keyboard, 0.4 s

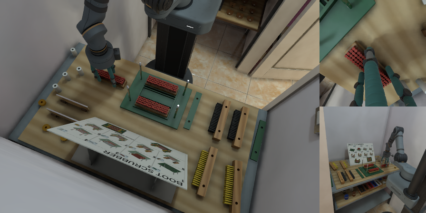R -188 794 493, 0 100 1, -37 1 -93, 70. Base. Camera 838, 5 91 41, 100 -5 0

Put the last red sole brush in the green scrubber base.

> d1 w1 x34
